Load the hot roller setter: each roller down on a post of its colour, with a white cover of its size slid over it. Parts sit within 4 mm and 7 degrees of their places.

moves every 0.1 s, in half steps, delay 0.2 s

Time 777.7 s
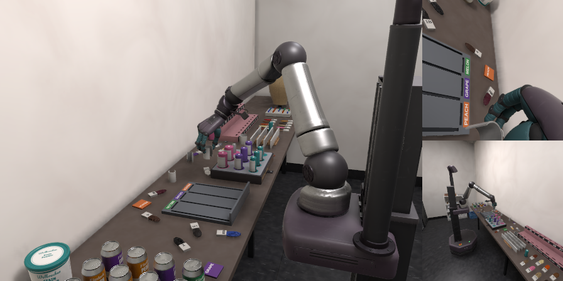C519 R496619573485597519421500439033t515521624i523569625m506568625r490543556l478542551e559528514

R611484602500494500500
R611484602
R609488601500494498500
R603498594
R591510583500496498500
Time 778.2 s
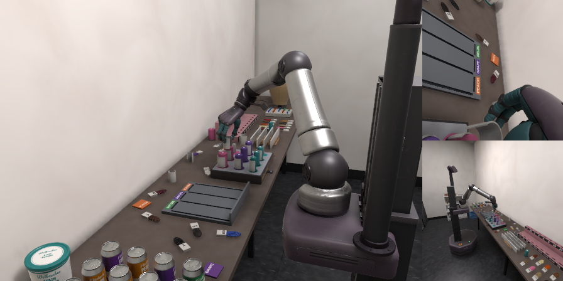C519 R517616593484597518423499436033t515521624i523569625m506568625r490543556l478542551e566537525

R567522561t500518496m501491497
R543528538500498500500t500519496i499490498
R521524517
Rt501520495
Rt502521495
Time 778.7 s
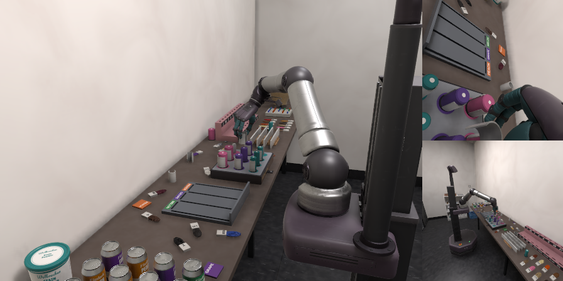C519 R533618609484597517425500434033t515521624i524569625m506568625r490543556l478542551e571550536

hold
Ri498490497
hold
hold
hold
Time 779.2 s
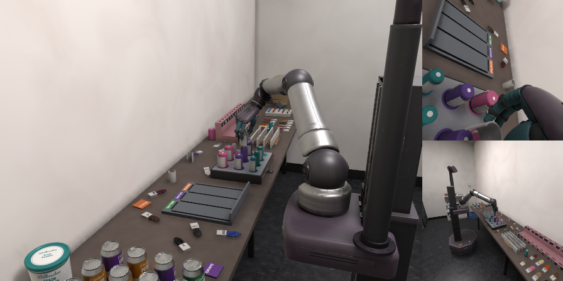C519 R534620610484597517425499434033t514521624i524569625m507568625r490543556l478542551e572552537

hold
R499498496
hold
hold
Rt503521495
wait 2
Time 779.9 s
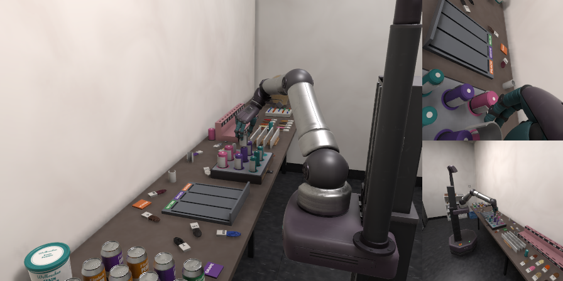C519 R534621609484597517425499434033t514521624i524569625m507568625r490543556l478542551e572551537

R500512498500502500500
R498526498500504500500
R498540498
R498544498
R500544498
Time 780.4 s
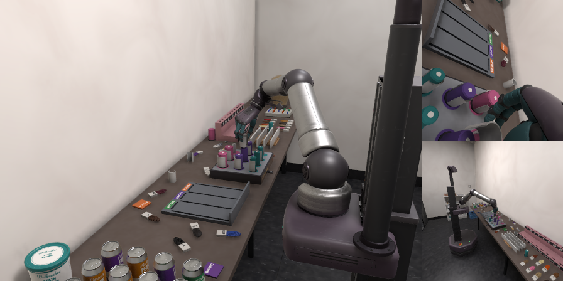C519 R533623610484597517424499435033t515521624i524569625m507568625r490543556l478542551e572552537

R500544498
R501546496
R501548496e492516509
R501548496
R500546498
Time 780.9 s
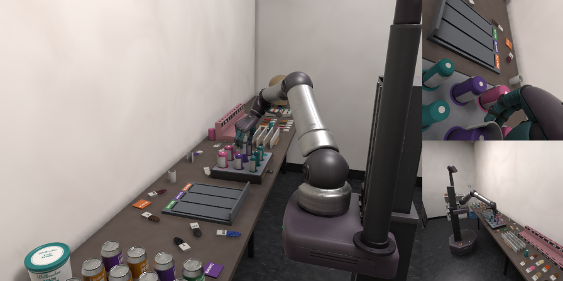C519 R533631610484597518424499436033t515521624i523569625m507568625r490543556l478542551e572554538

R500544498500500498500
R500540498t504522495m499491497
R501530496
hold
hold
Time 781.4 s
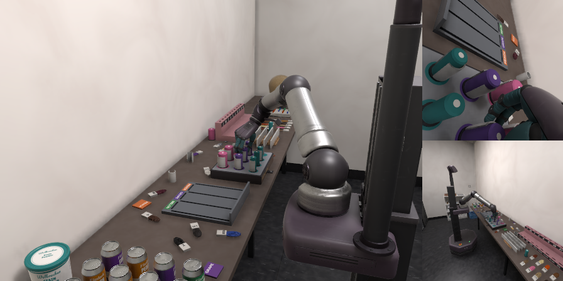C519 R533639610485597518424500436033t515521624i523569625m506568625r490543556l478542551e570557540

hold
R501504496t502516496i499493498m500493498
R499498494t501506499i500498499m500498499
R497496493t500499500i500501500m500501500
R499492496t500497500i500503500m500503500
R499474496t500496500i500505500m500505500
R497448495t501494500i500508500m500510500r500500503l500498504
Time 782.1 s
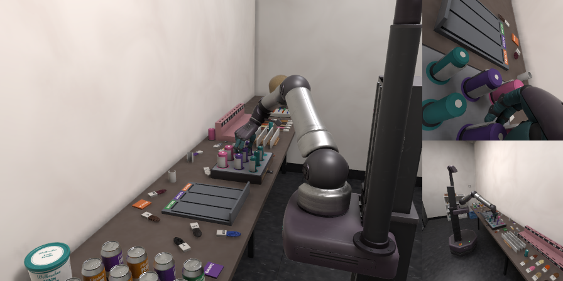C519 R533640609485597518424500436035t515519624i523569625m506569625r490543556l478542551e570557540

R483418492498502500500m501508500r500499504l500499503
R462402486497504497500t501500500i500503500m501503500r500498507l501498506
R427408476495508497500t500503500r500499504l500499503
R395424465493510494500r499501503l500500503
R370448458491510494500r500500502l500500502
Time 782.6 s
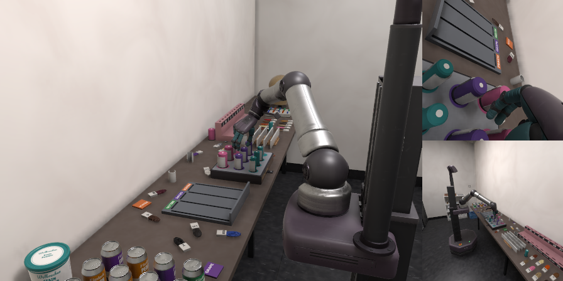C519 R531630608486597517423500436050t515513624i523577625m506578625r490541560l478540554e570553537

R359466453491510492500r500500502
R355484452491510494500
R353496452491510494500r500499501l501500501
R353510450491512494500r500499501
R353522450491512494500r500499501
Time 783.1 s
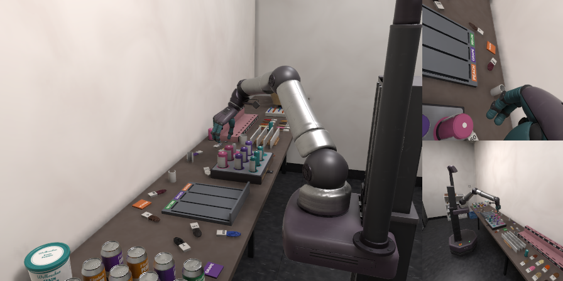C519 R508620601491599513419500441046t515516624i523577625m507577625r490541564l478540558e559548533

R355534450491512494500l500499501
R357544451491510494500r500500501
R361554454491510496500
R365560455491510496500
R378566459493510496500
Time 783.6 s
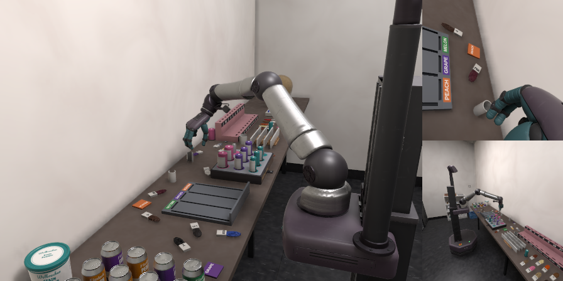C519 R479624592496600506415500448046t515516624i523577625m507577625r490540566l479539560e544553531

R395570463493510496500
R426564472495508497500
R453554482496506499500
R477536491498504500500
hold
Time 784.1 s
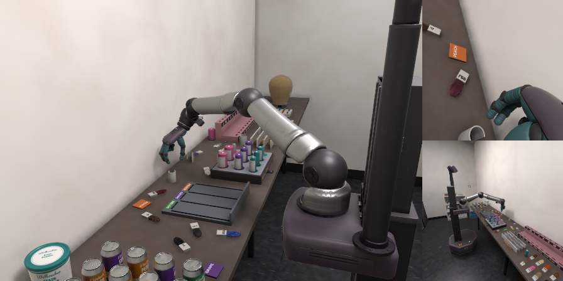C519 R456637584500600501412500453046t515516624i523577625m507577625r490540566l479539560e531566531

R497506497
hold
hold
hold
R504516499
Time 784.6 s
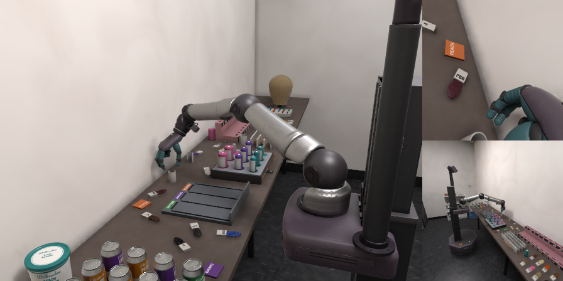C519 R453642583500600500411500455046t515516624i523577625m507577625r490540566l479539560e529570531

R506534501t500505500i500496500m500495500
R506548501500502500500
R504546501m500495500
R502532500t500504500i500497501m500495500
R502518498t500504500i500497501m500496500
Rt500504500i500496500m500496500e493506496
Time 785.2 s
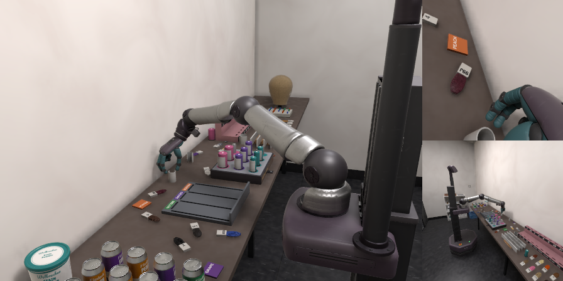C519 R454648584500600500410500455038t515521624i523574625m506572625r490540566l479539560e528572532

Rt500504500i500494500m500496500
Rt500504500i500494500m500495500
Rt500499500m500501500
Rt500504499i500498499m500499499
Rt501513497i500496498m500495498r500500498l500501498
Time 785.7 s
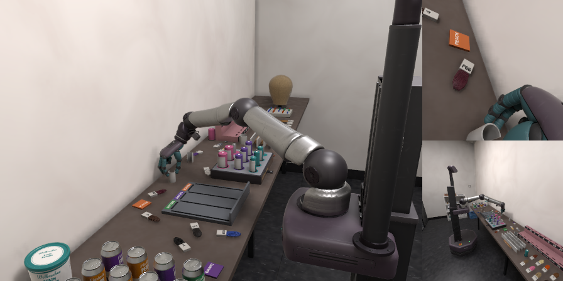C519 R454650584500600500410500456028t515524625i523568626m507567625r490540566l479539560e528573532

Rt501518496i499494498m499492498r500500497l501500497
Rt501516496l501501497
R502494498i499492498r500500497l501501497
R502478498502502500500r500500497
R502456498502508500500r500500497l500500498
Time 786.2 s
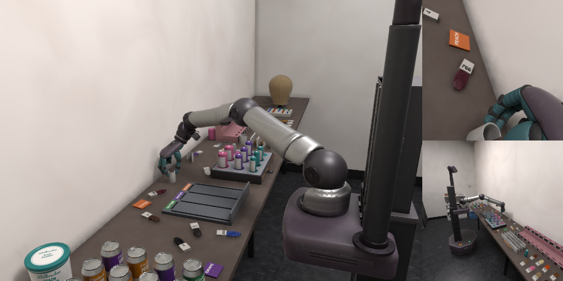C519 R454650584500600500410500456025t516527624i524567625m506566625r490540564l479539557e528573532

R510432500502520500500m500492497r500500497l500500498
R520416500500534500500
R536408504500544500500t500514496r500501497l500501498
R550406505500550502500
R564412506500552502500
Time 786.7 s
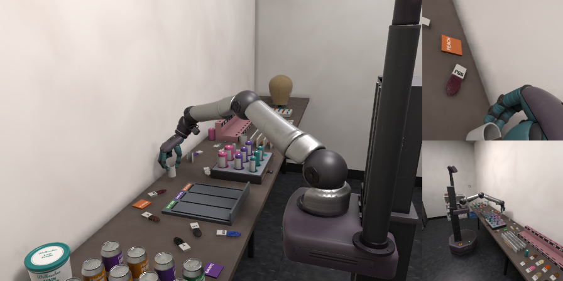C519 R455642584500600500407500463025t516527624i524567625m506566625r490540559l479540554e530565530

R574418508500554500500r499501498l500501498
R584426510500554500500t501516496m500491497
R588432511500554500500t501518495i498491498m500490496r499501499
R594440512500552500500t502520494i498490497r500502499
R598444511500552500500m500490496
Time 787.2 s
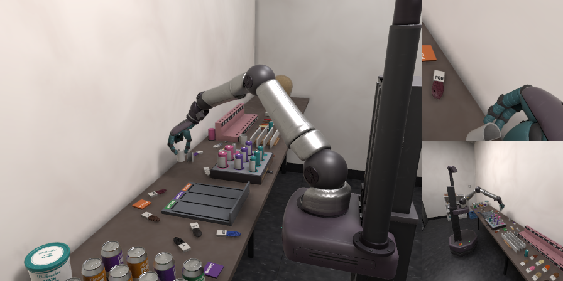C519 R466626585500600500400500497025t515527624i524567625m506566625r490542556l478542551e539543520

R600450511500554498500r500501500
R602456512500554498500
R604462512500554498500
R606468512500552500500
R608474513500554500500
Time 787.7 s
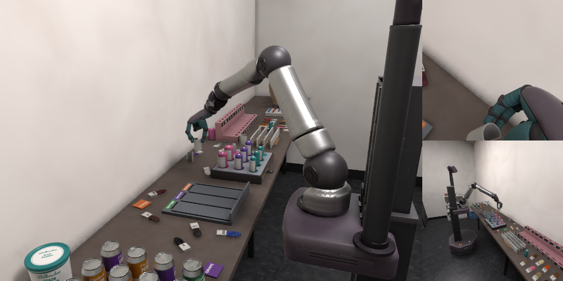C519 R485615588500600500405500532025t516527624i523566625m506566625r490543556l478542551e548529509

R608480513500554500500e517468450
R610488513500554498500e512474455
R610492513500552498500e508478461
R611498516500552498500
R611500516502554500500
